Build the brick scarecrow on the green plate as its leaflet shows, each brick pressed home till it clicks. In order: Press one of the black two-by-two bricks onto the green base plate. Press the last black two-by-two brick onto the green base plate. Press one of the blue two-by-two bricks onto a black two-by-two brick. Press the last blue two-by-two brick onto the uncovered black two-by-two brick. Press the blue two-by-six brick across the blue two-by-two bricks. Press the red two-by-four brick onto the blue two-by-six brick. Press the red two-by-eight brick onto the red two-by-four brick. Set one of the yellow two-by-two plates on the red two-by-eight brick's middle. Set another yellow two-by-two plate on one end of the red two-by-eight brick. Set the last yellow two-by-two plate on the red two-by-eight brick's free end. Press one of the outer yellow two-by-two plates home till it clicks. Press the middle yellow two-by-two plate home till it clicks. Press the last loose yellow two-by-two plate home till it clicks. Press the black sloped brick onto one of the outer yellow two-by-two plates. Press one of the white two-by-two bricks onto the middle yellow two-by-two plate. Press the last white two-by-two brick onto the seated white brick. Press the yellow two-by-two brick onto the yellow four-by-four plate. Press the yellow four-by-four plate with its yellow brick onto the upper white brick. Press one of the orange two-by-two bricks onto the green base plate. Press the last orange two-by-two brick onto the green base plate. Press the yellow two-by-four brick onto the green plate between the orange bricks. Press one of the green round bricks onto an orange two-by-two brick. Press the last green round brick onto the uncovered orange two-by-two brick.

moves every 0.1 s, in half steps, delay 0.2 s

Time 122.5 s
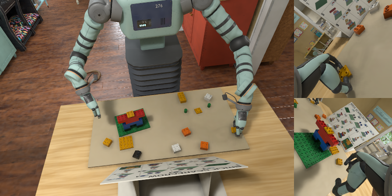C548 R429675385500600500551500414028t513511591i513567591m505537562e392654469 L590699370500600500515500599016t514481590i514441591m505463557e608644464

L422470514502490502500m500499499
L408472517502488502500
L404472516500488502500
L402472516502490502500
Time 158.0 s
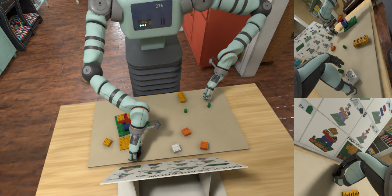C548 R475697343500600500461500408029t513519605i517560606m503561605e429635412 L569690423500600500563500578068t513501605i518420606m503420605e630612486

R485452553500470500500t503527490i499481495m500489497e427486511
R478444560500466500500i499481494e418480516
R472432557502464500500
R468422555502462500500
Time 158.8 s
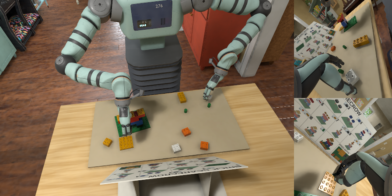C548 R467671362500600499500499400026t513521604i518559605m503560605e399624418 L569690423500600500563500578068t513501605i518420606m503420605e630612486

R462496560502468500500
R474518540502480500500
R488528517i499483495m501491497
R497518506502498500500
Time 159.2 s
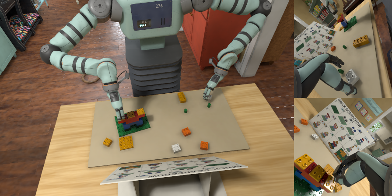C548 R460664375500600499527499404026t513521604i518559605m503560605e384616427 L569690423500600500563500578068t513501605i518420606m503420605e630612485

R500506502
hold
hold
hold
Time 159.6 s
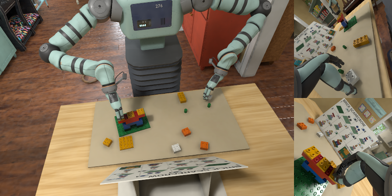C548 R458668377500600500530500405026t513521604i517559605m504560605e383618429 L569690422500600500563500578068t513501605i518420606m503420605e630612485

R497500506
R497504508
R500504504
R500502502
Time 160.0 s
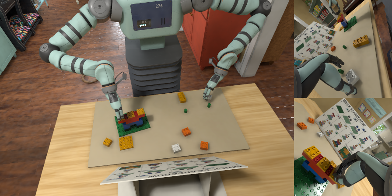C548 R458668378500600500530500405026t513521604i517559605m504560605e382618430 L569690423500600500563500578068t513501605i518420606m503420605e630612485

hold
R500498500
R500498500
R500498504
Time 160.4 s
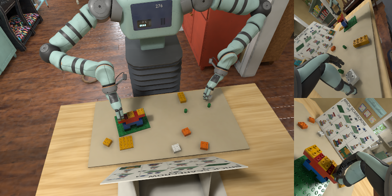C548 R458669378500600500530500405026t513521604i517559605m504560605e382618430 L569690423500600500563500578068t513501605i518420606m503420605e630612485

hold
R498498504
R496498502
hold
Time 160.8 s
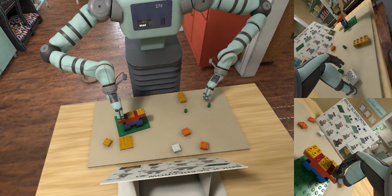C548 R458669378500600500530500405026t513521604i517559605m504560605e383618430 L569690423500600500563500578068t513501605i518420606m503420605e630612485

R498500500
R500504502
R500508502
R500512502
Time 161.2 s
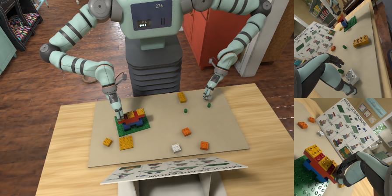C548 R458670378500600500530500405026t513521604i517559605m504560605e382618430 L569690423500600500563500578068t513501605i518420606m503420605e630612485

R500514502
R500514502
hold
Ri500482494m500490497
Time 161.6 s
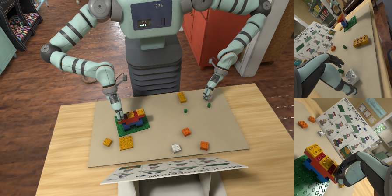C548 R458671378500600500530500405025t513521604i517559605m504560605e383619430 L569690423500600500563500578068t513501605i518420606m503420605e630612485

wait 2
R498504502t501515496i500491498m500495499
R498498504500500500500t500501500i499500500m500500501
R500496502t500499500i500501500m500501500
R500490502t500499500i500501500m500501500
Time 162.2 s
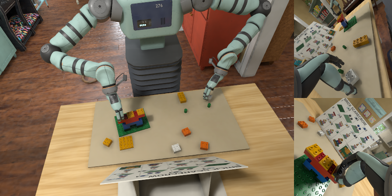C548 R458671378500600500530500405026t513521604i518560605m503560605e383619430 L569690423500600500563500578068t513501605i518420606m503420605e630612485

R502470502t500499499i500502500m500502499
R508452497500498500500t500498500i500502500m500503500
R536454480500494500500t500490500i500508500m500508500e524480462
R564466462500488500500t500486500i500512500m500513500
